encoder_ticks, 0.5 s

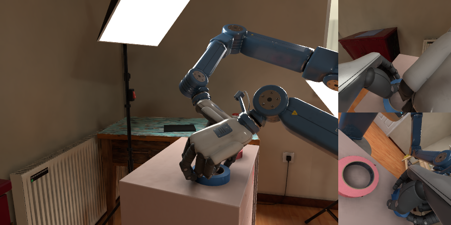R joints -47 123 29 103 154 -51 -115, 653 -334 877, 28 12 -95, -39 92 0, 24, tips 21 35 177, 21 98 178, 9 62 106, -14 57 94, -30 56 85. L joints 61 0 -60 87 29 -74 68, 763 -300 877, 0 -42 -91, -98 16 -8, 11, tips 22 -50 176, 33 -82 177, 9 -81 177, -14 -58 84, -30 -58 76. Torso joints 244. Camera 1172 228 1177, -51 -84 -19, -86 52 -1
1512,3450,2377,3225,3804,1464,744,24,21,35,177,21,98,178,9,62,106,-14,57,94,-30,56,85,2737,2043,1362,3038,2380,1205,2821,11,22,-50,176,33,-82,177,9,-81,177,-14,-58,84,-30,-58,76,244

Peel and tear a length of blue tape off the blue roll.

1479,3441,2421,3213,3778,1454,766,24,21,35,177,21,98,178,9,62,106,-14,57,94,-30,56,85,2737,2043,1362,3037,2380,1206,2821,0,25,-78,165,31,-68,173,8,-68,171,-14,-60,79,-30,-59,72,245
